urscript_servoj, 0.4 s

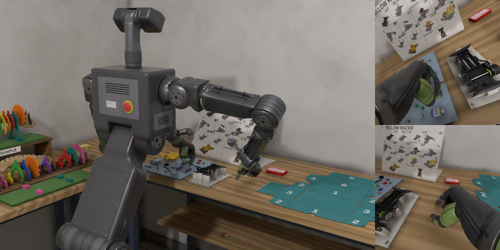R joints 10 87 -66 119 -64 -19 173, 344 -294 42, 20 56 -80, 98 -14 14, 17, tips 15 24 124, 15 69 125, 6 44 75, -10 40 66, -22 39 60. L joints 19 13 -66 119 -9 -94 70, 334 -38 40, 0 -15 -99, -100 -1 0, 0, tips 17 -38 106, 19 -52 108, 7 -44 63, -10 -41 57, -22 -41 52. Torso joints 455. Base. Camera -1182 -1092 664, 80 56 -23, 57 -82 0
servoj([0.1714, 1.5130, -1.1473, 2.0693, -1.1088, -0.3377, 3.0131]) # right
rq_move(210) # right
set_thumb([0.015, 0.024, 0.124]) # right
set_index([0.015, 0.069, 0.125]) # right
set_middle([0.006, 0.044, 0.075]) # right
set_ring([-0.010, 0.040, 0.066]) # right
set_little([-0.022, 0.039, 0.060]) # right
servoj([0.3339, 0.2235, -1.1550, 2.0801, -0.1533, -1.6422, 1.2232]) # left
rq_move(255) # left
set_thumb([0.017, -0.038, 0.106]) # left
set_index([0.019, -0.052, 0.108]) # left
set_middle([0.007, -0.044, 0.063]) # left
set_ring([-0.010, -0.041, 0.057]) # left
set_little([-0.022, -0.041, 0.052]) # left
set_torso([0.455])
set_base([0.000, 0.000, 0.0000])

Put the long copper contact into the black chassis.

servoj([0.1716, 1.5108, -1.1479, 2.0688, -1.1064, -0.3384, 3.0096]) # right
set_index([0.015, 0.069, 0.126]) # right
set_little([-0.021, 0.039, 0.060]) # right
servoj([0.4618, -0.0151, -1.1555, 1.8176, -0.1212, -1.6328, 1.2092]) # left
set_thumb([0.018, -0.042, 0.104]) # left
set_index([0.020, -0.048, 0.105]) # left
set_middle([0.007, -0.045, 0.063]) # left
set_ring([-0.010, -0.043, 0.056]) # left
set_little([-0.022, -0.042, 0.051]) # left
set_torso([0.456])
set_base([0.000, 0.000, 0.0003])
